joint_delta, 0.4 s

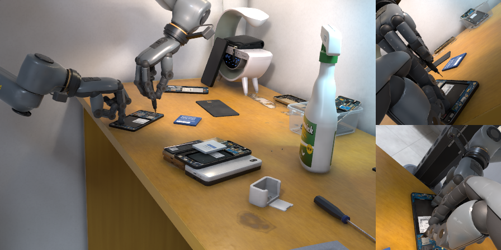R joints 57 32 -67 56 99 -97 -132, 539 -183 71, 1 1 -100, -96 28 -1, 0, tips 20 40 122, 24 54 124, 6 55 125, -14 43 56. L joints 10 1 -66 65 -66 -45 97, 465 -154 16, 46 -13 -88, -85 23 -48, 0, tips 23 -44 81, 23 -40 120, 6 -44 75, -13 -40 67. Torso joints 722. Base. Camera -174 -1048 377, 65 68 -32, 73 -68 4

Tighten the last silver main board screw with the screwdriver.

R522464465479451453376500t500522490i499489495m500487493r500500500 L504498500486499502506500t500500499i500503499m500500501r500500500 B500500500
